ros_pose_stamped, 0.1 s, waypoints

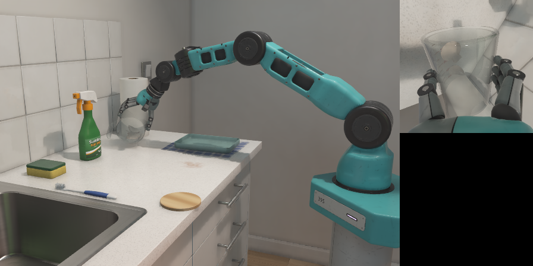R 526 -588 105, 45 -46 -77, 81 -15 56, 100, tips 0 -62 122, 19 52 124, 0 52 123, -19 53 123. Camera 848 791 395, -38 -90 -24, -92 39 0
pose: {position: {x: 0.5255, y: -0.5879, z: 0.1053}, orientation: {x: 0.757, y: 0.557, z: 0.047, w: 0.338}}
gripper: {position: 0.0995}
thumb: {thumb_x: 0.0000, thumb_y: -0.0623, thumb_z: 0.1223}
index: {index_x: 0.0193, index_y: 0.0516, index_z: 0.1235}
middle: {middle_x: 0.0000, middle_y: 0.0520, middle_z: 0.1230}
ring: {ring_x: -0.0193, ring_y: 0.0527, ring_z: 0.1233}

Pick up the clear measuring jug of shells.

pose: {position: {x: 0.5107, y: -0.5747, z: 0.1110}, orientation: {x: 0.784, y: 0.506, z: 0.030, w: 0.359}}
gripper: {position: 0.0852}
thumb: {thumb_x: 0.0000, thumb_y: -0.0386, thumb_z: 0.1281}
index: {index_x: 0.0193, index_y: 0.0392, index_z: 0.1250}
middle: {middle_x: 0.0000, middle_y: 0.0374, middle_z: 0.1247}
ring: {ring_x: -0.0193, ring_y: 0.0393, ring_z: 0.1251}
